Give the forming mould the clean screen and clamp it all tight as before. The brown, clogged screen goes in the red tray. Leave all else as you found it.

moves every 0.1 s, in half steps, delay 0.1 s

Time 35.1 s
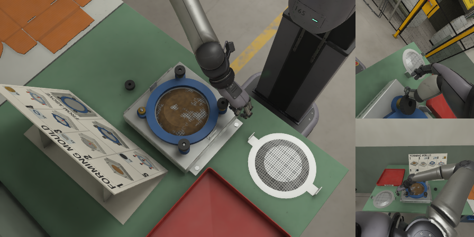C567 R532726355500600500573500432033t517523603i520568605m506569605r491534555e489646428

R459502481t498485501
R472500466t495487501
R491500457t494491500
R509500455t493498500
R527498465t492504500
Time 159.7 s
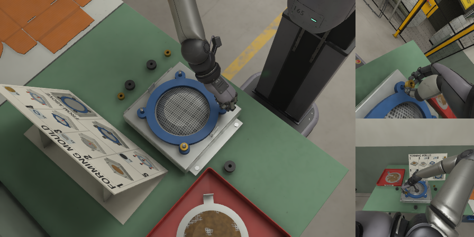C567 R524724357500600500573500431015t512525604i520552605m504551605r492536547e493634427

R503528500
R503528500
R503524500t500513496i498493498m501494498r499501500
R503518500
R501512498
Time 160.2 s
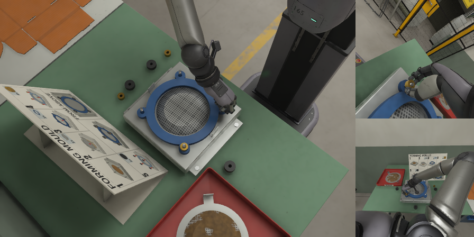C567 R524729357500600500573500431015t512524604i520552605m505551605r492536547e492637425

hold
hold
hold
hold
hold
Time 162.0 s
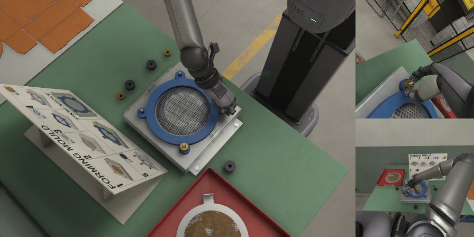C567 R524730357500600500575500433025t512520604i520557605m506557606r491536547e491638425

R488444504500502500500r501499505
R468436507500506500500r501499504
R432446516500512500500r500499504
R398462527500516500500
R372480533500520500500
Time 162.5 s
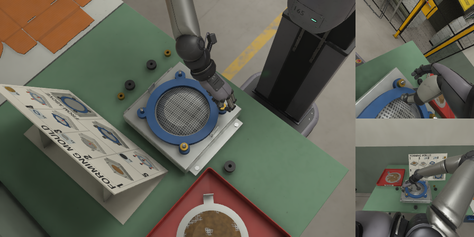C567 R520720358500600500573500432049t513509604i520570605m506570606r492534554e493633432

R357490537502520501500
R352496538502522501500
R352498538502522501500
R352500538502522501500
R350502539500522500500
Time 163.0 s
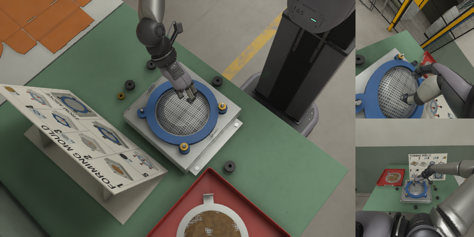C567 R493717364500600500563500422049t513508604i520570605m506570606r491534555e491638444

R350508539500522500500
R354520537500522500500
R367546534502522501500
R382574529502522501500
R402596524500520503500
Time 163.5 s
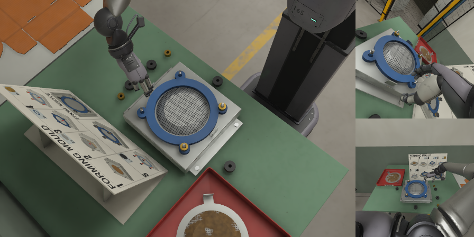C567 R465720372501600500551500414049t513508604i520570605m506570606r491534555e489645444

R420606520500520503500
R440600516
R456584513499510502500
R473556508
hold
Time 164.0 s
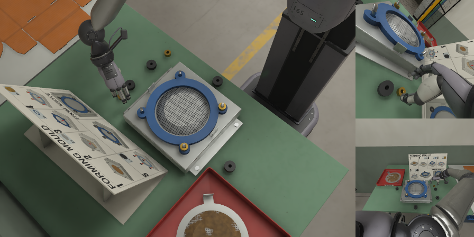C567 R449739376501600500541500409049t513508604i520570605m506570606r491534555e487659436

hold
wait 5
R502496501
hold
hold
hold
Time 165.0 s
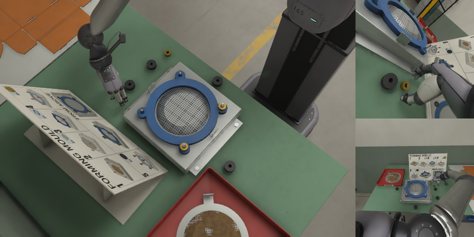C567 R447742376500600500540500408049t513508604i520570605m506570606r491534555e487662434

R504516501t500505500i500496500m499495499
R504532501t500513500i500488500m499488499
R504534501i500488500m500488500
Rt500511500i500488500m500488500
Rt500510500i500492500m500490500
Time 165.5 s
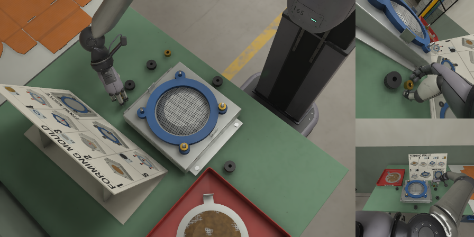C567 R447746377500600500540500408028t513519605i520559605m505559605r491534555e487664433

Rt500503500m500495500
Rt500503500i500496500m500496500
Rt500503499i500498499m500498499
Rt501509497i499496498m500496498r500500498
R503498500t501514495i499494498m500494497
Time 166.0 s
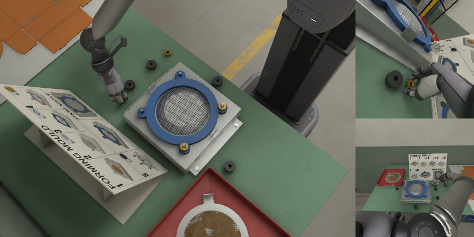C567 R447747377500600500540500408017t513523605i520553605m505553605r491534555e487665433

R503486500r500500498
R503470500502498501500t501513496i499493498m500493497r500500498
R505446496502494501500r500500498
R512424489500486500500r500500498
R526400474500476500500r500500498
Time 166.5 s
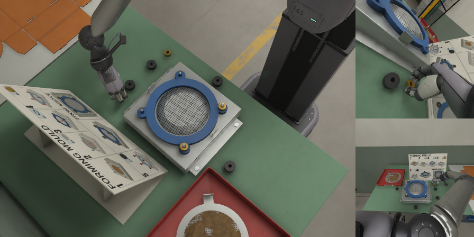C567 R447743376500600500542500409015t513525604i520553605m506552605r491534552e487663434

R540386460500468500500
R556382441500462500500r500501498
R569392429500460500500
R578422420500460500500e506464460
R580458417500464500500r500501498e506482450
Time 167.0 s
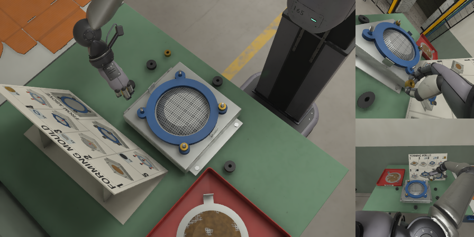C567 R456723367500600500560500420015t513525604i520553605m506552605r491535549e488651433

R567496432501472498500e504502452
R547522450500480500500
R528526473
R514518488500494500500
hold
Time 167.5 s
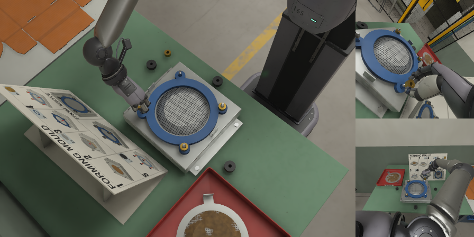C567 R466722356500600500572500431015t513525604i520553605m506552605r491536547e488650424

hold
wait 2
R503500500
R503502500
R503506500
R503510500
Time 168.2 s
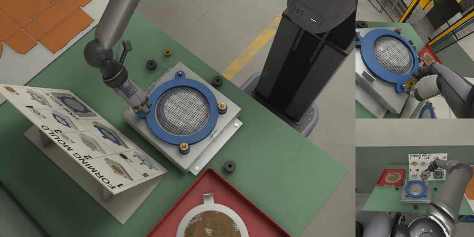C567 R466723356500600500573500431015t513525604i520553605m506552605r491536547e488651423

R503516500
R503522500
R503528500
R503528500
R503524500
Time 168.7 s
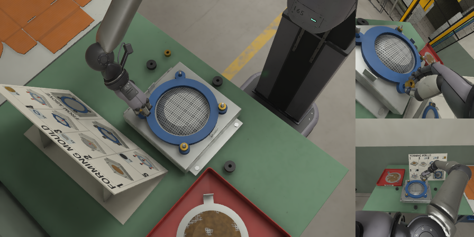C567 R466727356500600500573500431015t513525604i520553605m506552605r491536547e488653423

R503518500
hold
R503504500
hold
hold
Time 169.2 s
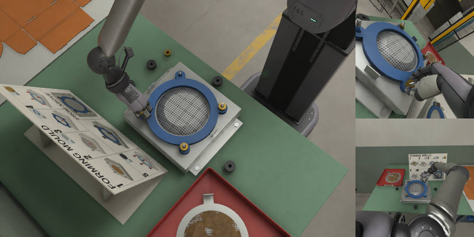C567 R466731356500600500573500431015t513525604i520553605m506552605r491536547e488655422

hold
hold
hold
R504498501
hold
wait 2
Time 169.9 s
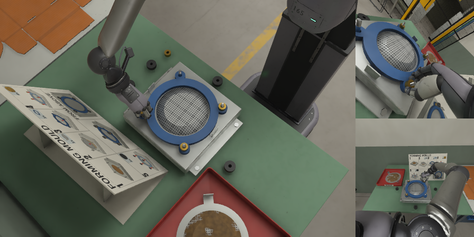C567 R466731356500600500573500431015t513525604i520553605m506552605r491536547e488655422

R503498500500498500500t501509498i499495499m499495499
Rt500503499i500498499m500498499
R503498500500496500500t500499500i500501500m500501500
R503498500500494500500t500498500i500502500m501502500
R503488500t500497500i500504500m500504500
R503478500t500496500i500505500m500505500
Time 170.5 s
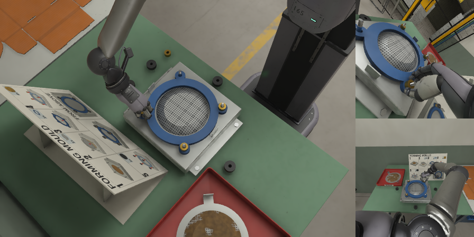C567 R466731356500600500574500433019t513522604i520554605m506554605r491536547e488655421

R503464500t500488500i500512500m500513500r500499503
R503456502t500488500i500513500m500514500r500499504
R506444512r500499504
R511438530t500495500i500505500r500499505
R519446560500502500500
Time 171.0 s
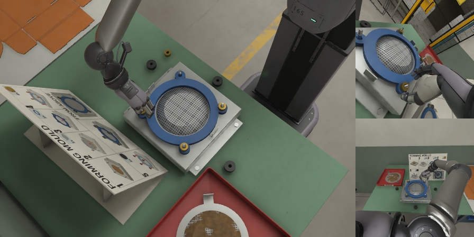C567 R467724356500600500575500434046t513510604i520568605m506569605r491535551e488652423

R529460591r500499503
R536478616500502500500
R541490629500502500500
R545502634
R546512633
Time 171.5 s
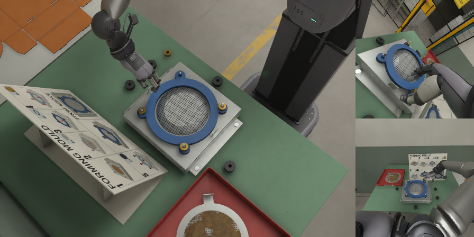C567 R472718375499600500574500432049t513508604i520569605m506570605r491534555e489645442

R544532629e536548637
R542550622501502498500
R539572612
R535584603
R533590592
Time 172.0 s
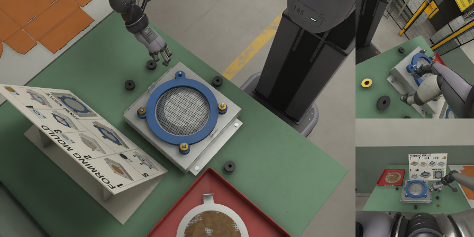C567 R479726399500600500573500432049t513508604i520569605m506570605r491534555e496653469

R530586582
R527574570500500500500
R520560558
R514538539
R508520520
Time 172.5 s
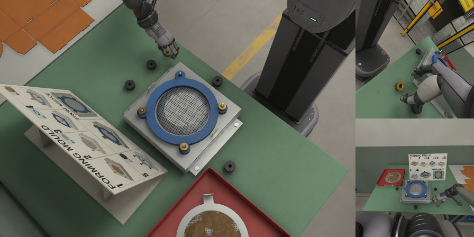C567 R484741414500600500573500431049t513508604i520569605m506570605r491534555e505669482

hold
R502502501
hold
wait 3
R500498497
hold
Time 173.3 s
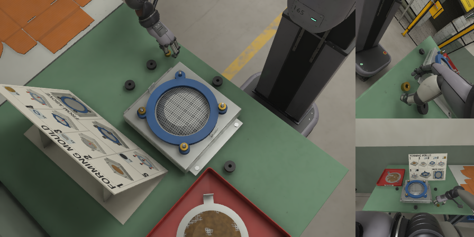C567 R484742416500600500573500431049t513508604i520569605m506570605r491534555e508671483

hold
hold
hold
R500518497t500509500i500491500m500492500
R500534497t500513500i500488500m500488500
R500536497t500512500i500488500m500488500
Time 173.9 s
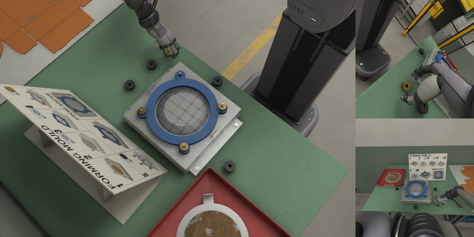C567 R484743416500600500573500431041t513512604i520565605m506566605r491534555e507671483

Rt500511500i499488500m500488500
Rt500509500i500495500m500495500
Rt500503500i500495500m500495500
Ri500498499m500499499
R501500498t501505498i499495499m499497499r500500499
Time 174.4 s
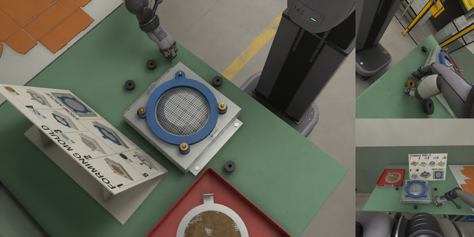C567 R484747415500600500573500431018t513523605i520554606m506554605r491534555e503666480

Rt501512496i499494498m499495498r501500497
R501498498t501513496i499494498
R501486498t501513496i499492498m500494498
R501472498r500500498
R503452495r500500498
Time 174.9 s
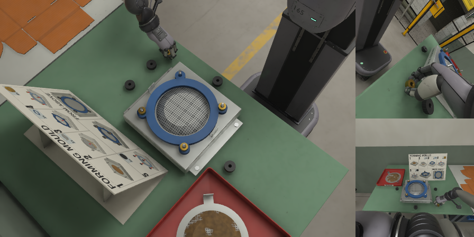C567 R484747415500600500573500432015t513525604i520552605m505553605r492534552e503666480

R505434489m500494498r500500498
R510416475r500500498
R515404457
R522398440
R528400425r500501498
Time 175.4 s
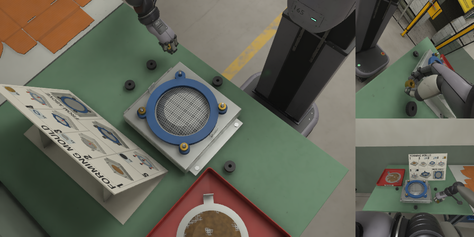C567 R485733411500600500573500431015t513525604i521552606m505552605r492534549e507671483

R534414409
R538432397
R539462395
R534488402i498492497r499501499
R528514425
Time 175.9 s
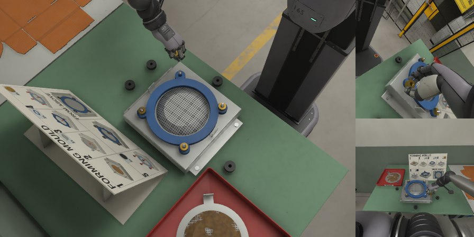C567 R491719394500600500573501432015t513525604i521552606m505552605r492535547e500659475

R519530448
R512528472
hold
hold
R501502498
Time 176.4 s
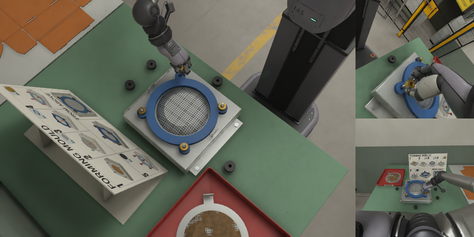C567 R494723386500600500573500431015t513525604i520552605m505552605r491535547e494650464

hold
hold
R501502498
R501504498
R503508500
R503510500
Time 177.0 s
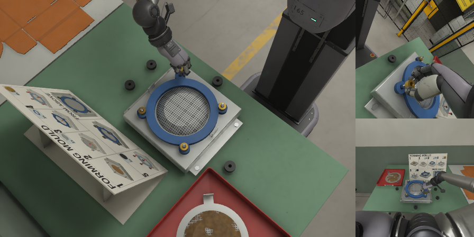C567 R494724385500600500573500431015t513525604i520552605m505552605r491535547e494650464

R503518500
R503522500
R501528498
R501528498
R501524498
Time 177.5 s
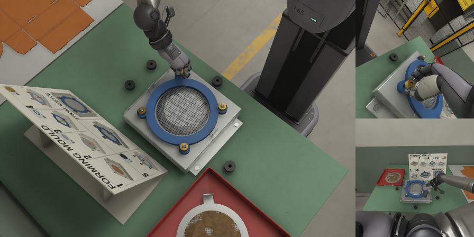C567 R494728385500600500573500431015t513525604i520552605m505552605r491535547e493651463

R501518498
hold
hold
R503502500
hold
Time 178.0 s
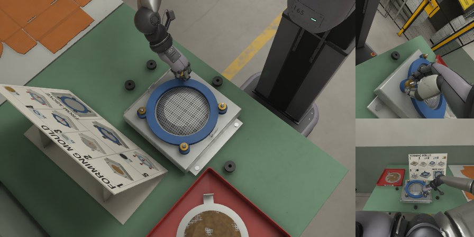C567 R494731385500600500573500431015t513525604i520552605m505552605r491535547e493651461

hold
hold
Rt501510497i499494498m500496498r500501500
R501498498500498500500t500503499i500498499m500499499r500501500
R501498498500496500500t500499500i500501500m500501500r500499500
R501496498500494500500t500498500i500502500m500502500r500499500
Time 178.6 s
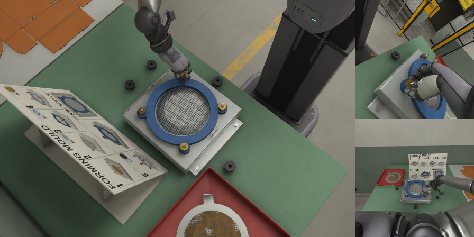C567 R494731385500600500573500432016t513524604i520552605m505552605r491536547e493651461

R503488500t500497500i500503500m500503500
R503478500t500496500i500504500m500504500
R503466500t500488500i500513500m500513500r500499504
R504456501t500484500i500518500m500518500
R514444500r501499505
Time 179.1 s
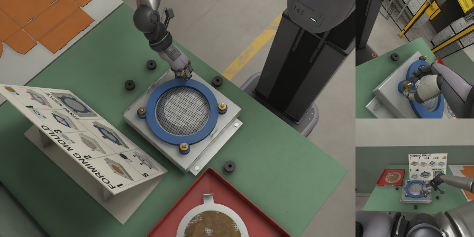C567 R494728385500600500575500433034t512516604i520562605m505562605r491534548e493651461

R532438500r501499505
R568452501502502501500m500503500r500500504
R599480501r500500503
R615526503500504500500
R613564503r500500501
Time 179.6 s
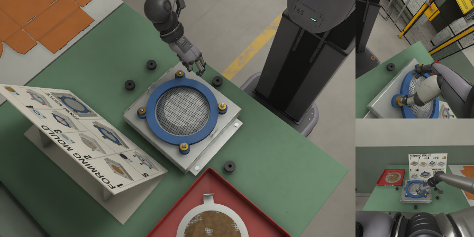C567 R504720386499600500574501433056t512505604i520573605m505573605r492534555e496650467

R595592503e484506467
R579604502500502500500e475504448
R562596502e475508438
R550580501e477506442
R533552501498500499500e485508458
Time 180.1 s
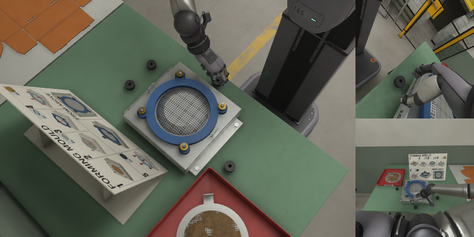C567 R521737386499600501573501432056t512505604i520573605m505573605r492534555e493650461

R519528501
hold
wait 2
R501500498
R501502498t500506500i500495500m500496500
R501518498t500514500i500487500m500488500
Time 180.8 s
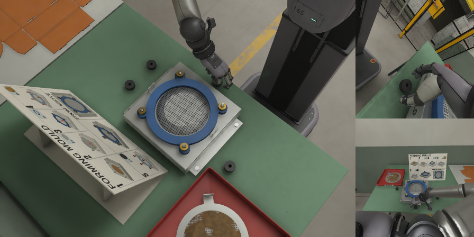C567 R524742386500600500573500432056t512505604i520573605m505573605r492534555e491651456

R501534498m500488500
R501534498t500511500i499488500m500488500
R501524498t500508500i499495500m500495500
R501510498500502500500t500502500i500495500m500495500
Rt501500500i500498500m500499500
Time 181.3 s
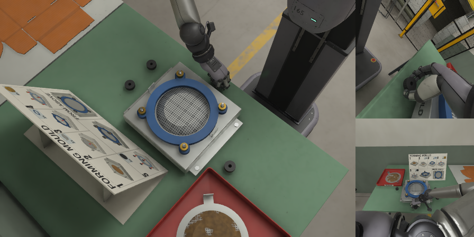C567 R524746386500600500573500432028t512519604i520559605m505559605r492534555e490653453

Rt501506499i499496499m500497499r500500499
Rt501512497i499494498m500496498r500500497
Rt501513497m500495498
R502498501t501514496i499492498m500494498
R503488500t502513497r500500498
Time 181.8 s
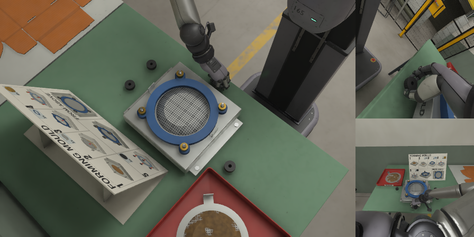C567 R523747386500600500572500431026t512520604i520558605m505558605r492534553e490653453

R501472498t501509498i499494499m500496499r500500498
R500448493r500500498
R496426485r500500498
R485406465r500500498
R476394444
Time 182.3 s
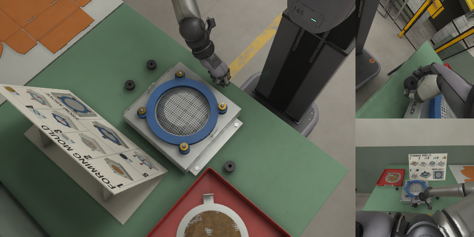C567 R523739385500600500572500431026t512520604i520558605m506558605r492534550e491650455

R465394422r500501498
R456402403
R450422387
R445444373
R442466364500500500500t501510498i499493499m500495499r500501499
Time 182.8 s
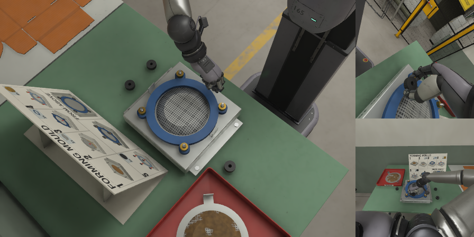C567 R515721369500600500572501431026t512520604i520558605m506558605r492535548e491643450

R439482360t501512498i499492499
R441492358t501513497i499491498m499494498
R441498361r500501500e503536377
R444504368
R449510381t501514497i499492498m500495499
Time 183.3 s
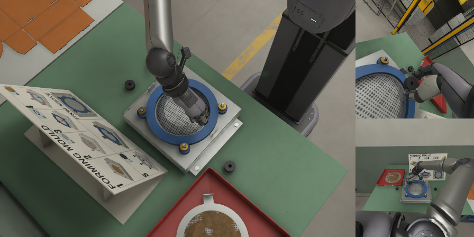C567 R503718343500600501573501431026t512519604i520557606m505557605r492536547e490644426

R461520406
R471530436
R484526464
hold
R499506494t502511497i499493498
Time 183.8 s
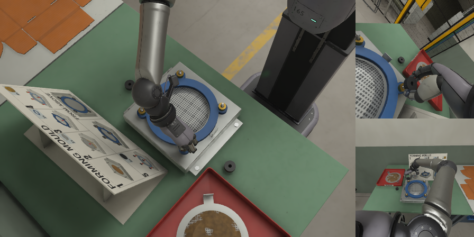C567 R496722328500600501573500431026t512519604i520557606m505557605r492536547e492652409

Rt502509498i499494498m500497499
hold
Rt501510498
Ri499494499
hold
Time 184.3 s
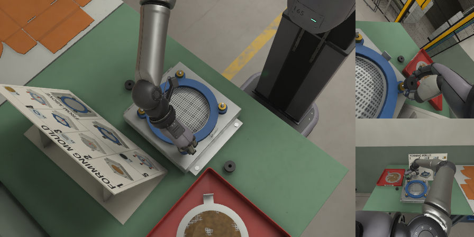C567 R496723327500600500572500431026t513519604i520558605m505557605r492536547e493653408

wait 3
R504500501
hold
R504504501
R503508500
R503510500
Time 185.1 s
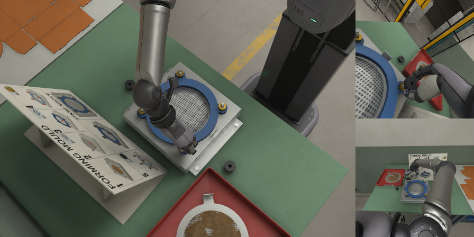C567 R496723327500600500572500431026t513519604i520558606m505557605r492536547e492653408

R503512500
R503512500
R503512500
hold
hold
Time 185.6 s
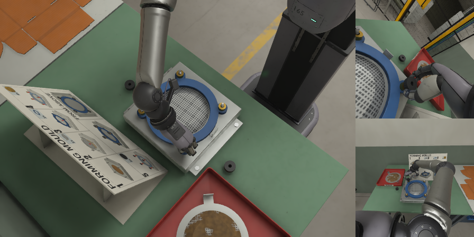C567 R496726327500600500572500431026t513519604i520558606m505557605r492536547e493654408

Rt500510498
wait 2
R503498500500498500500t500505499i500497499m500498499
R503498500500496500500t501500500i500501500m500499500
R503498500500494500500t500498500i500502500m500502500
R507500500t500497500i500503500m500503500
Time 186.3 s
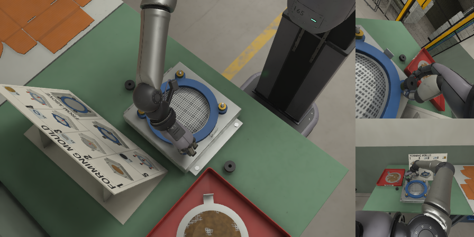C567 R496726327500600500573500432027t512518604i520558605m505557605r492536547e493655408

R526500498500500500500t500497500i500504500m500504500
R543502494500504500500t500493500i500509500m500509500r500499502
R554502486t500492500m500508500r500499504
R554500479t501494500m500506500r500499504
R543500469500502500500t502500500r500499505
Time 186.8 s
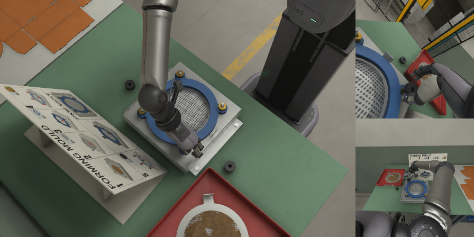C567 R500727327500600500573500432048t511506604i520567606m505566605r492536549e493654407

R530500460t501505500r500499504
R509500455t498509500r500499504
R489498456t494511500
R469498468t491511500
R455500483t486509500
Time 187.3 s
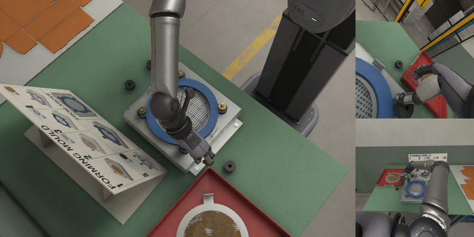C567 R505727321500600501572500431052t524504604i520568606m505568605r492534555e496654402

R451502504t485502500
R458502525t487495500
R474502540t492492500
R495500545t497490500
R514500539t501490500
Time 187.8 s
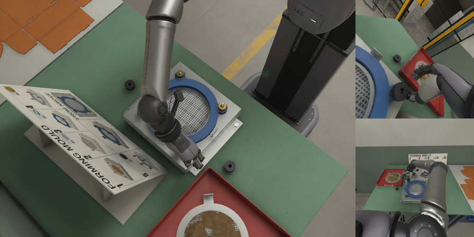C567 R498727321500600500572500431039t506517603i520568606m505568605r492534555e495656402

R532498527t505492501
R542498510t508494501
R546498493t510499502
R540498477t511503501
R531498463t510508501
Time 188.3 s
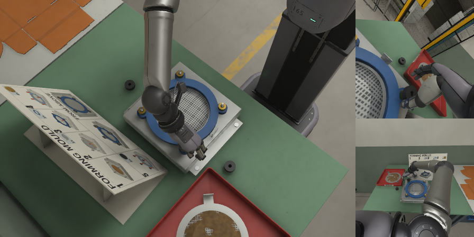C567 R501727326500600500572500431057t507499604i520568606m505568605r492534555e493653406

R512500455t505513501
R492500455t498514500
R471500468t495513500
R457500485t492509500
R452502506t490501500
